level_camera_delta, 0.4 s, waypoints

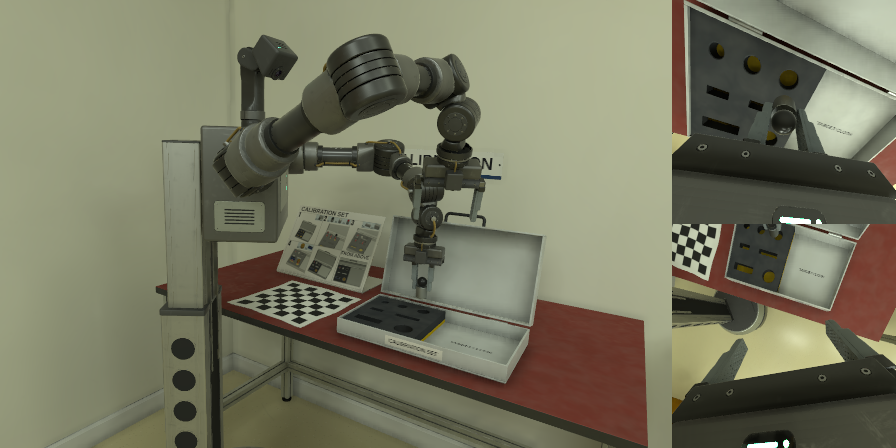R 238 152 959, 2 94 34, 100 0 -6, 110. L 268 419 1282, 0 100 1, 91 0 -42, 33. Base. Camera 553, 1 19 98, 100 -3 0

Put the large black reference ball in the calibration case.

R500500500 L512538522500503500490 B500500500
